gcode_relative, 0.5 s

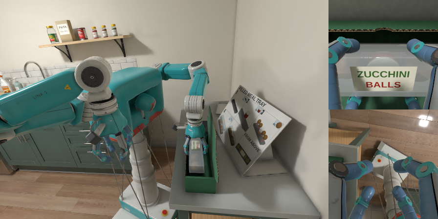R 338 -403 309, -1 0 -100, -97 25 0, 40, tips 0 -27 123, 26 0 123, 0 26 123, -27 0 123. L 432 -72 109, 1 0 -100, -92 40 -1, 79, tips 0 47 123, 47 0 123, 0 -45 123, -45 0 123. Base. Camera 650 -625 584, -50 76 -42, 86 50 -11

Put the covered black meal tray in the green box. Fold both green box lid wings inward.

T1 G91 G1 X0.0 Y0.0 Z0.0 A0.0 B0.0 C0.0 S40.3
T2 G91 G1 X8.7 Y3.3 Z-57.7 A0.0 B0.0 C0.0 S64.4
T2 M100 (ring) 1.0 0.0 0.0
